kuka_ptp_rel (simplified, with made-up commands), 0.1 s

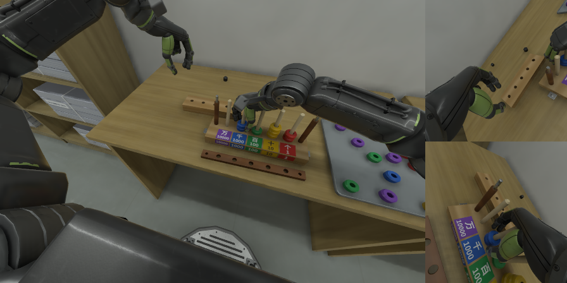R joints 88 25 -80 106 65 -70 44, 474 33 865, 2 2 -100, 77 64 2, 41, tips 15 18 124, 24 74 125, 6 75 126, -10 42 59, -22 41 53. L joints 113 59 -87 98 94 -73 17, 516 253 1001, 2 -2 -100, -91 42 -3, 32, tips 15 -23 124, 24 -70 125, 6 -71 126, -10 -40 66, -21 -40 59. Torso joints 261. Base. Camera 95 23 1223, 60 18 -78, 29 -96 0

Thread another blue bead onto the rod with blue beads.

R: PTP_REL {A1 0.14, A2 0.03, A3 0.14, A4 -0.06, A5 0.23, A6 -0.11, A7 -0.14}
R: GRIP(41.7)
R: SET_ring({ring_x 0.0, ring_y 1.2, ring_z -0.2})
